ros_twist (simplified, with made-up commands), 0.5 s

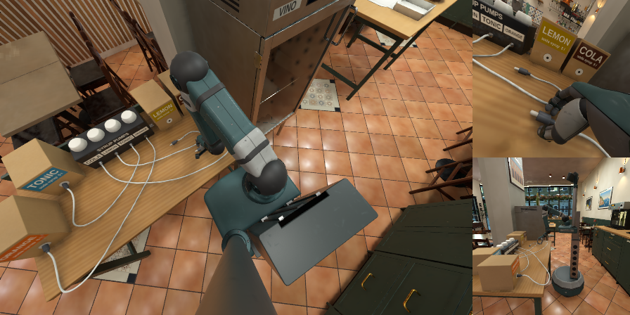R 450 118 817, 10 27 -96, 99 -9 8, 31, tips 15 23 124, 23 70 125, 6 70 125. Base. Camera -9 144 1644, 34 -20 -92, -50 -87 0

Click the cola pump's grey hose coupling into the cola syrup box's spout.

twist: {linear: {x: 0.000, y: 0.000, z: 0.000}, angular: {x: 0.00, y: 0.00, z: 0.00}}
gripper: {position: 0.016}
thumb: {thumb_x: -0.001, thumb_y: 0.016, thumb_z: 0.001}
index: {index_x: 0.000, index_y: -0.015, index_z: 0.000}
middle: {middle_x: 0.000, middle_y: -0.018, middle_z: 0.000}
cmd_vel: {linear: {x: 0.000, y: 0.000}, angular: {z: 0.000}}
